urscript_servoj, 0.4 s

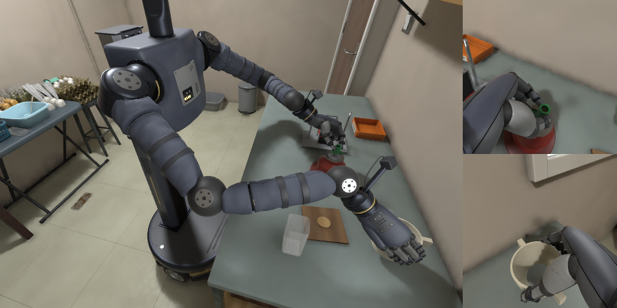R joints 55 19 -44 63 12 -57 96, 792 -183 918, 48 42 -77, 66 -75 0, 86, tips 15 -4 125, 21 100 126, 4 94 126, -12 94 121, -27 94 107. L joints 50 37 -62 108 13 -67 126, 633 98 951, 48 -60 -65, -76 -65 4, 8, tips 17 -30 124, 16 -62 125, 7 -45 65, -10 -42 58, -22 -41 53. Torso joints 695. Base. Camera 518 -604 1428, -29 71 -64, 93 37 -2
servoj([0.9524, 0.3270, -0.7653, 1.0947, 0.2175, -0.9902, 1.6796]) # right
rq_move(27) # right
set_thumb([0.015, -0.004, 0.125]) # right
set_index([0.021, 0.100, 0.126]) # right
set_middle([0.004, 0.094, 0.126]) # right
set_ring([-0.012, 0.094, 0.121]) # right
set_little([-0.027, 0.094, 0.107]) # right
servoj([0.8757, 0.6506, -1.0875, 1.8794, 0.2231, -1.1693, 2.1953]) # left
rq_move(234) # left
set_thumb([0.017, -0.030, 0.124]) # left
set_index([0.016, -0.062, 0.125]) # left
set_middle([0.007, -0.045, 0.065]) # left
set_ring([-0.010, -0.042, 0.058]) # left
set_little([-0.022, -0.041, 0.053]) # left
set_torso([0.695])
set_base([0.000, 0.000, 0.0000])

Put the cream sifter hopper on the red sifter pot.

servoj([0.9536, 0.3286, -0.7645, 1.0991, 0.2191, -0.9944, 1.6787]) # right
rq_move(66) # right
set_thumb([0.016, 0.024, 0.127]) # right
set_index([0.020, 0.084, 0.129]) # right
set_middle([0.004, 0.084, 0.126]) # right
set_little([-0.028, 0.095, 0.107]) # right
servoj([0.8576, 0.6515, -1.1131, 1.8570, 0.1884, -1.1344, 2.2235]) # left
rq_move(255) # left
set_thumb([0.016, -0.035, 0.123]) # left
set_index([0.017, -0.057, 0.123]) # left
set_little([-0.021, -0.040, 0.053]) # left
set_torso([0.694])
set_base([0.000, 0.000, -0.0004])
